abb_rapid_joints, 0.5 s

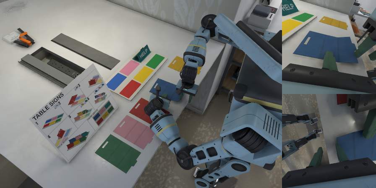R joints 96 26 -113 118 82 -70 6, 310 -83 30, -5 0 -100, 100 -5 -5, 42. L joints 34 7 -34 83 75 -69 116, 428 -66 15, -3 -88 -47, -100 4 -1, 0. Torso joints 519. Base. Camera 163 835 1141, 27 -58 -77, -90 -43 0
T_ROB_R: MoveAbsJ [96.5,25.6,-112.7,117.8,81.8,-70.1,5.8], vmax, fine, tool0;
T_ROB_R: g_MoveTo 42.1;
T_ROB_L: MoveAbsJ [33.7,7.3,-34.1,83.3,74.7,-69.3,116.3], vmax, fine, tool0;
T_ROB_L: g_MoveTo 0.0;
Set_torso [519.4];
Set_base [0.0,0.0,0.0];

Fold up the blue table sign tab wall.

T_ROB_R: MoveAbsJ [99.2,25.5,-109.5,106.2,88.8,-72.0,-7.7], vmax, fine, tool0;
T_ROB_R: g_MoveTo 43.5;
T_ROB_L: MoveAbsJ [33.9,7.3,-35.0,82.3,73.1,-69.6,116.8], vmax, fine, tool0;
Set_torso [518.5];
